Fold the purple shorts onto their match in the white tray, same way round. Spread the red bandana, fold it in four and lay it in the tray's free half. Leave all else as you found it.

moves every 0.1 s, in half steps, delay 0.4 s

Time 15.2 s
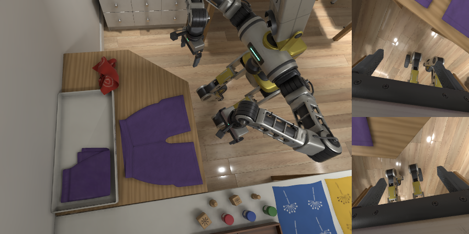C570 R529689389500600500457500590110e528646460 L564693300500600500456500590110e631650275

hold
R500496500 L500496500
R500484500e500482500 L500482500e500482500
R500466500e500464500 L500466500e500464500
R500454500e500456500 L500454500e500456500
R500448500e502456499 L500448500e498456501
R500452500e502458499 L500452500e498458501
R500460500e500460500 L500462500e500460500
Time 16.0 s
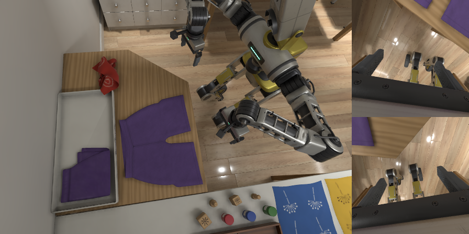C570 R529686389500600500457500590110e528645460 L564690300500600500456500590110e631649275

R500462500e500460500 L500462500e500460500
R500462500e500460500 L500460500e500460500
R500462500e500462500 L500462500e500462500
R500472500e498466501 L500472500e501466497
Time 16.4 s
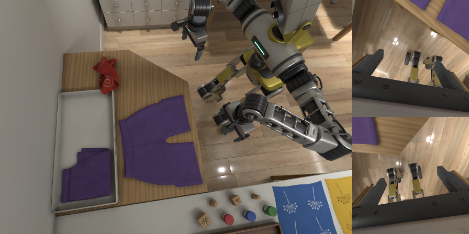C570 R529675389500600500457500590110e528635460 L564679300500600500456500590110e630639275

R500486500e498478501 L500488500e501478497
hold
hold
hold
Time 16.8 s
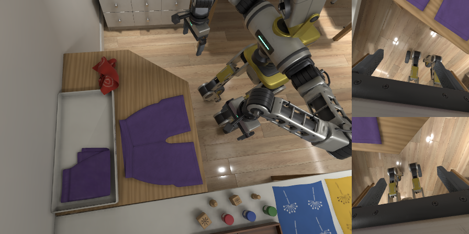C570 R529667389500600500457500590110e528627460 L564671300500600500456500590110e630630275

hold
hold
B500500505
B500500515
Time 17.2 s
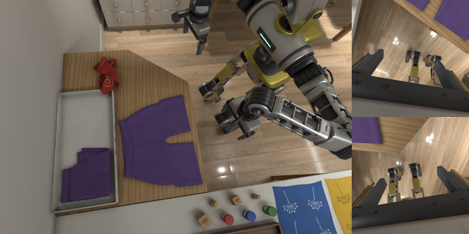C570 R529666389500600500457500590110e528624460 L564670300500600500456500590110e631627275

B500500528
L502500499 B500500539
R501500497 B500500549
L502500499 B500500557
B500500565
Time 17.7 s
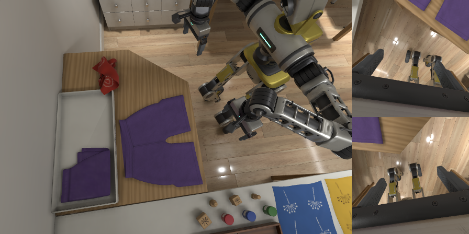C570 R529666388500600500456500590110e527624458 L565670299500600500455500590110e633627275

L502500499 B500500571
B500500575
B500500576
B500500576
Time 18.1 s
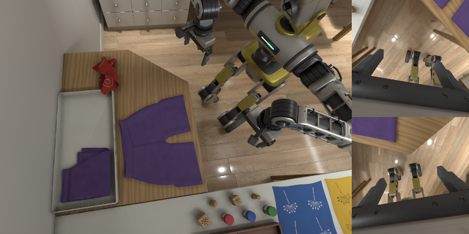C570 R532666372500600500443500582110e519624442 L581670291500600500442500582110e651628277

B500500575
B500500572
B500500567
B500500560
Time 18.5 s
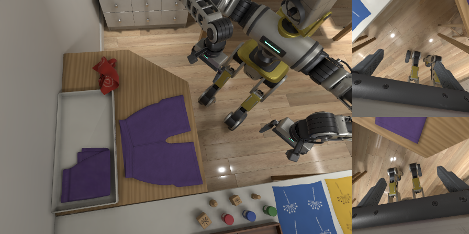C570 R540666351500600500426500567110e512624417 L606670283500600500426500567110e678628285

B500500551
B500500541
B500500530
R498500501 L497500499 B500500519
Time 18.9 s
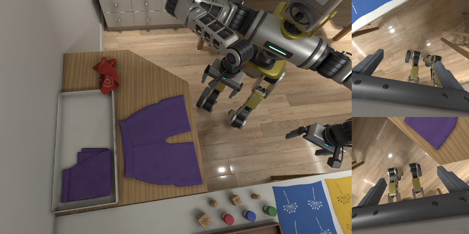C570 R551666335500600500414500551110e511624391 L630670280500600500414500551110e701628298

hold
R498500501
L498498501
hold
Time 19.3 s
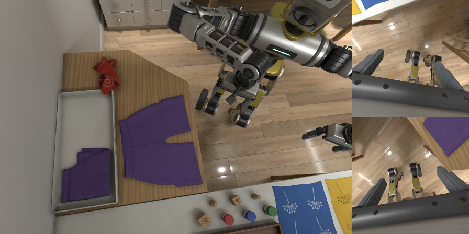C570 R562666324500600500407500537110e514624375 L648670282500600500407500537110e714628309

R500500500
hold
hold
B503500500
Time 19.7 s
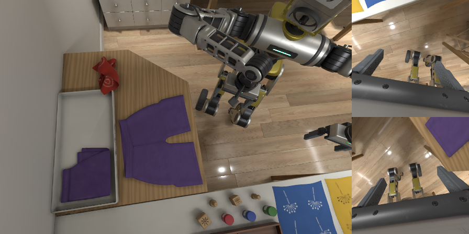C570 R563666323500600500407500536110e514624374 L649670282500600500407500536110e715627309

B510500500
B521500500
B532500500
B542500500
B551500500
B558500500
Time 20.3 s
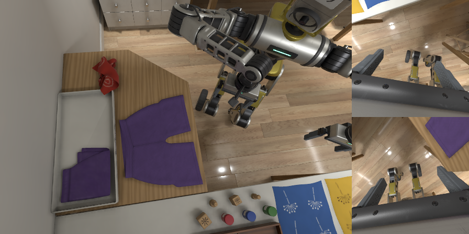C570 R562666322500600500407500536110e513624373 L648670281500600500407500536110e714627308

B562500500
B565500500
B566500500
B565500500
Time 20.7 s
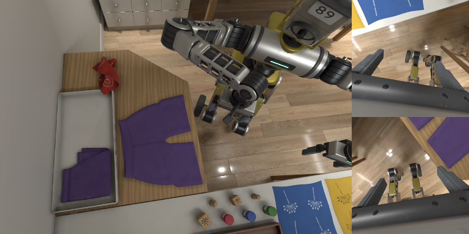C570 R556666305500600500407500536110e507624357 L642670265500600500407500536110e708627292

B562500500
B557500500
B551500500
B543500500
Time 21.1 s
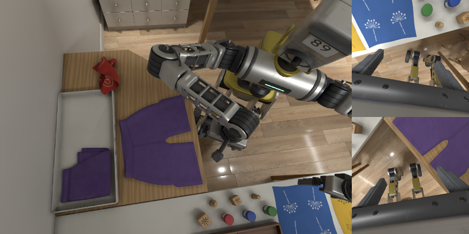C570 R546666279500600500407500536110e497624330 L632670238500600500407500536110e698627265

B533500500
B523500500
B512500500
B503500498
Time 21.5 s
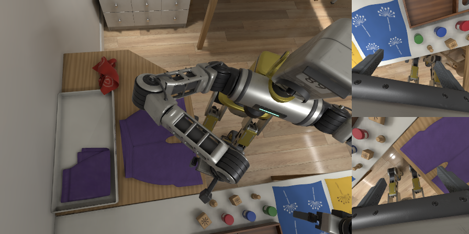C570 R536666255500600500407500536110e487624306 L623670214500600500407500536110e688627242

B499500492
B499500483
B500500473
L497500499 B501500464
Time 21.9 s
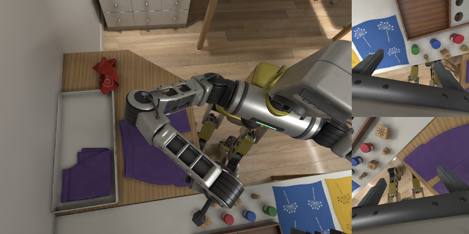C570 R532666244500600500407500536110e483624296 L619670204500600500407500536110e684627231

R498500501 B501500456
R498500501 B501500449
B500500442
B500500436
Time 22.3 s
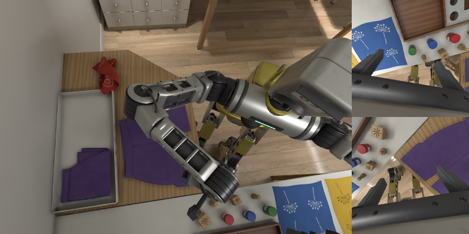C570 R529666248500600500409500541110e482624302 L613670204500600500409500541110e680627228

L498500501 B500500430
B500500426
R498500501 B500500423
B500500420
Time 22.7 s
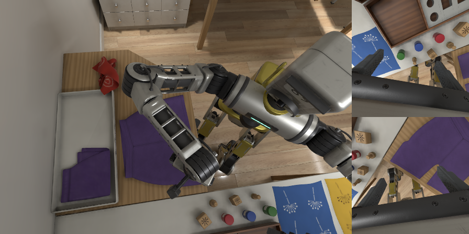C570 R519666260500600500416500554110e481624320 L595670203500600500416500554110e665627216

B500500419
B500500419
B500500420
B500500422
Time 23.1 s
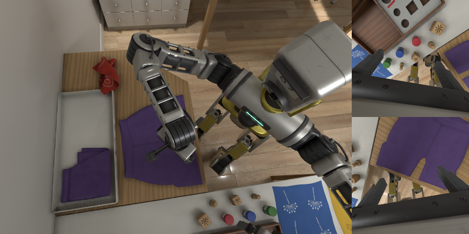C570 R507666279500600500430500571110e483624346 L568670207500600500430500571110e640627204

B500500425
B500500429
B500500434
R502500499 B500500440
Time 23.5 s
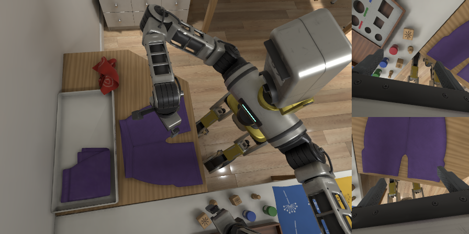C570 R499666303500600500450500586110e493624374 L541670218500600500449500586110e610627198

B500500447
B500500455
L501500497 B500500463
B500500471
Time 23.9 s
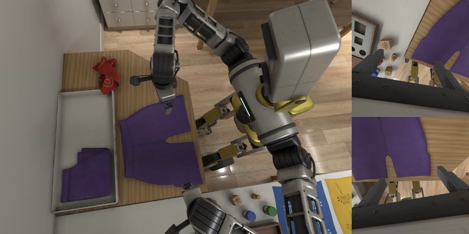C570 R498666325500600500470500595110e507624396 L520670233500600500469500595110e582627198

R499500498 B500500479
B500500488
R499500498 L502500499
hold
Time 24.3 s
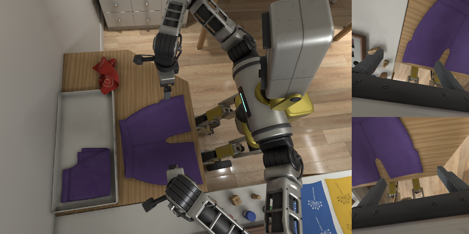C570 R500666339500600500484500599110e519624408 L508670245500600500483500599110e565627202

hold
hold
L487504506
L474508512499500503500
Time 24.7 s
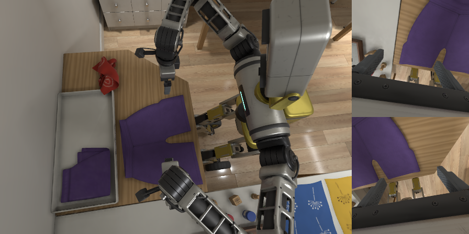C570 R500666343500600500488500599110e522624411 L505670248500600500488500599110e560627203

L460512518499500506500
L448514523500500507500
L442516525500500507500
L441516526500500507500
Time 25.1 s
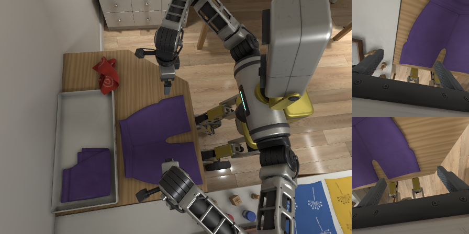C570 R500666343500600500488500599110e522624411 L505670249500600500487500599110e560627204

L442516525500500507500
L443516526499500506500e463496535
L443516526498500508500
L443514526498500508500
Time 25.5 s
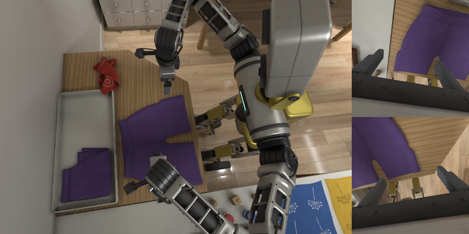C570 R500666343500600500488500599110e522624411 L494673253496600500487500599110e552627209

L450514522500500507500
L455512519
L466508514500500504500
L478506509
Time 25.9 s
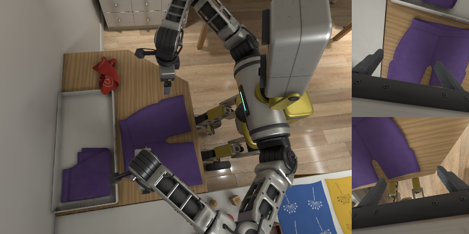C570 R500666343500600500488500599110e522624411 L481677259491600499487500599110e544627216

L489504505499500503500
hold
L500500500
hold
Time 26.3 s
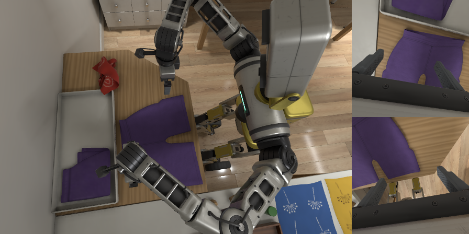C570 R500666343500600500488500599110e522624411 L472679263488599499487500599110e538629222

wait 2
L499500503 B500500501
R499500498 L500500504 B501500503
R500500496500498500500 L500500507 B501500506
R499500491 L499500510500502500500 B502500510
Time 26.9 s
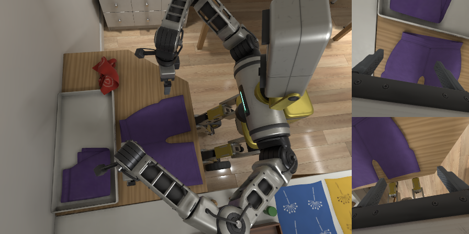C570 R500666343500600500488500599110e522624411 L470680264486599498487500599110e537629223

R498500489500498500500 L500500512500504500500 B503500513
R498500489500498500500 L500500514500504500500 B504500516
R496500490500496500500 L498502523500504500500 B504500518
R497500492 L497500528500506500500 B504500520
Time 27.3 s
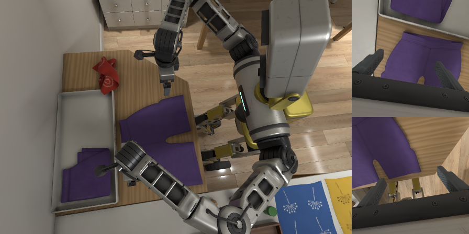C570 R500666341500600500486500599110e521624410 L471680263486599498486500599110e537629223

R498500494 L496500531500506500500e488492519 B504500521
R501500494 L494500532500506500500 B504500522
R501500497500498500500 L494500535500508500500 B504500522
R501500497 L493500538500508500500 B505500521
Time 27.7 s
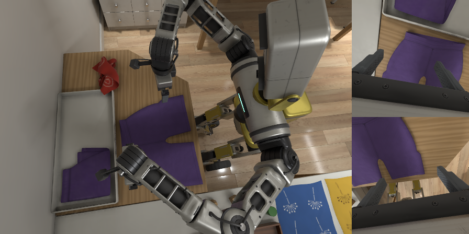C570 R497666334500600500478500598110e514624404 L472680261486599498485500599110e539629222

R500500500 L491500539500508500500 B505500520
L490500537500508500500 B504500519
R499500503500502500500 L491500534500508500500 B503500517
R500500504 L491500531500508500500 B503500515
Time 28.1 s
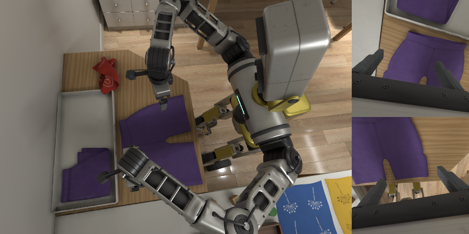C570 R494666326500600500471500596110e507623397 L473680259486599497483500599110e541628222

R500500507500502500500 L492500529500506500500 B502500512
R501500509500502500500 L492500524500506500500 B502500509
R502498511500502500500 L494500520500506500500 B501500505
R499500510500504500500 L493500516
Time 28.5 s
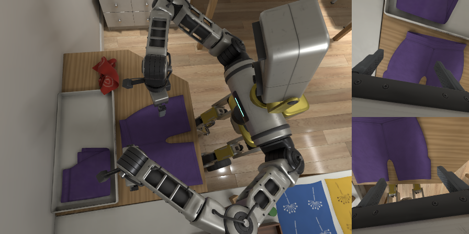C570 R492666320500600500467500594110e501623391 L472680260486599497484500599110e541628224

R499500510 L494500513500502500500e496494512
R500500507500502500500 L495500510
R500500504 L498500504501502502500
R499500503 L499500503
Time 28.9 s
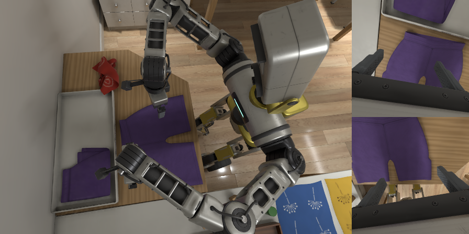C570 R492666319500600500466500594110e499624390 L471680262486599498486500599110e540629225

L498500501500500500500
L498500501
L500500500
hold
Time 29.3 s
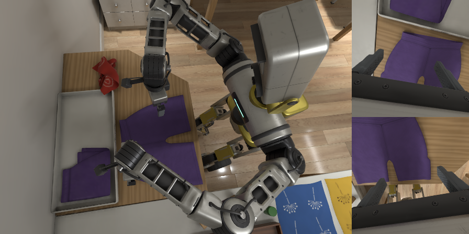C570 R492666321500600500467500595110e499624392 L470680264486599498487500599110e540628227

hold
R510502486500500500460 L500500500500500500460
R522504472500502500460 L500500500500500500460
R533508455500504500461 L500502500501500502460
R540512444500504500500 L498504501499500503479
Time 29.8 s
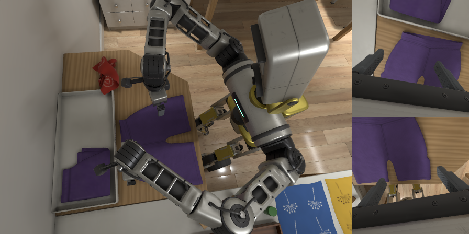C570 R492666321500600500467500594110e499624392 L470680264486599498487500599110e539628227

R544516439500504500500 L497506499
R544518439500504500500e497486443 L497506499
R542520443500504500500e499488442 L497508499501500502500
R540520444500504500500e499492442 L497510502
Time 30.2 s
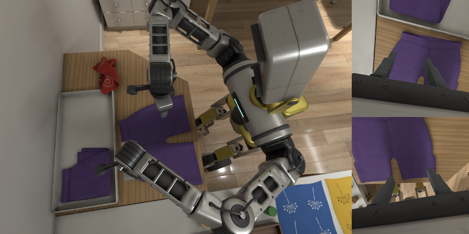C570 R497667314500600500469500595070e498623387 L470680264485599498487500599050e540628227

R540524444497504499500e500496441 L496512500499498503500
R539528445497504499500e503498441 L496512500
R537528446500504500500 L497512499
R537530446500504500500 L496514500501500502500
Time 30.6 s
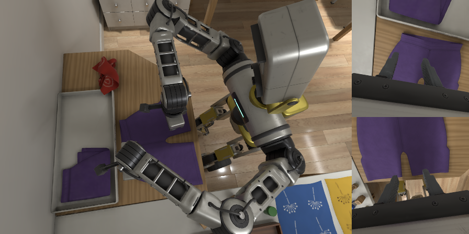C570 R507671301500600501472499596050e497620374 L470682264484599498487500599050e539629227

R536532449 L496516500499500503500
R535532450500504500500 L496516500
R535532450500504500500 L496518500
R533534451500504500500 L494520499501500502500
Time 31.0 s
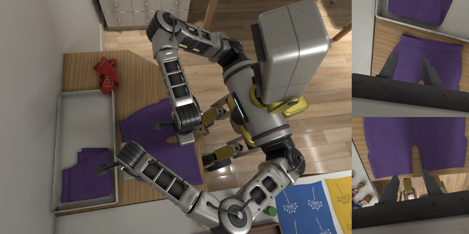C570 R514677290500600500474500597050e497620360 L469684264483599498486500599050e539630227

R531534452497504499500 L494522499500498504500
R531536455497504499500 L494524499
R529542456e519514448 L493534500499498503500
R528546454500502500500 L491542501499498506500
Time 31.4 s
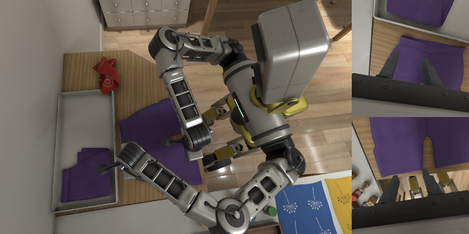C570 R522684279500600501477499597050e499622347 L468688264482598497486500599050e538631227

R527550457500504500500 L493550500499498506500
R527552460 L492556498499498506500
R523550465500502500500 L492554498e494520502
R520544468500502500500 L493548500500500504500e493514504
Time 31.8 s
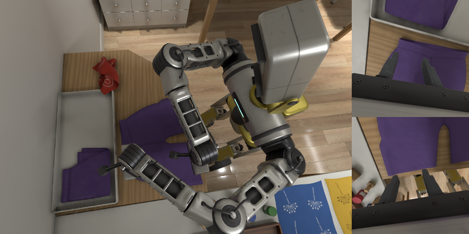C570 R529693267500600500480500598050e503625335 L466695264479598497485500599050e538634226

R514534477498502501500 L494536502e497512502
R509524485 L497526502499500503500e497516499
R503512493 L498512501e499510498
hold
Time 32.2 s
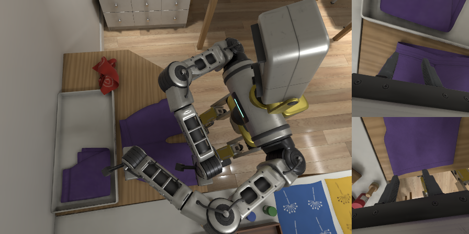C570 R535704259500600501482499598050e507631324 L464706264476597496484500599050e536639226

hold
R502504496500500500505 L501502497501500497505
R505510492 L500506493502500492500
R507518489 L500514493502500489500
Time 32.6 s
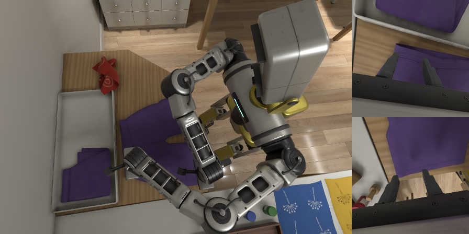C570 R536709256500600500483500599050e509635320 L464711264474597496484500599050e536642226

R506522487 L502518492503500486500
R507526489 L502518492502500485500
R505526490 L502520492502500485500
R505524492 L501520494502500485500
R504526495 L504522495502498485500
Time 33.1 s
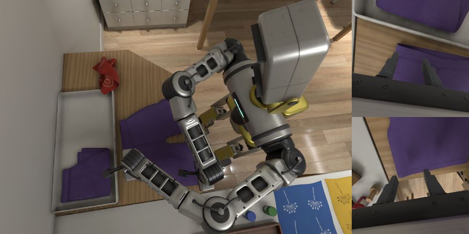C570 R537711255500600500483500599055e510636319 L464712263479598497484500599050e535644227

R501528497 L503522498501500487500
R501526497 L503524501502500492500
R502524499 L501524502501500494500
R500520500 L502522499500500496500
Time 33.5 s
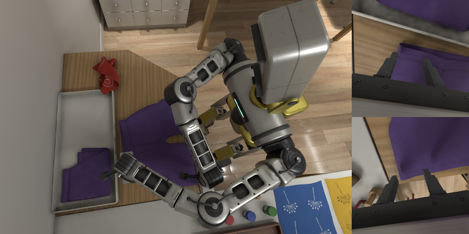C570 R539716252500600500483500598055e512640316 L464717261491600499483500599055e533648230

R498516501e496518500 L502516499501500497500
R500512500e493518504 L500512500
hold
L500504500
